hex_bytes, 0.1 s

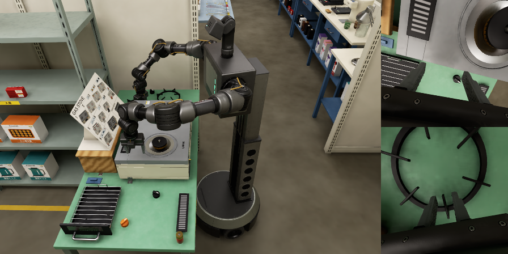R -418 1237 1698, -12 99 9, 58 0 81, 30. L -325 1030 1016, -2 99 13, 100 2 -1, 74. Base. Camera 2120, -2 65 76, 100 4 0

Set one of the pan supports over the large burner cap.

800800800800800800BA67208D982380C7AA7F3540800800800
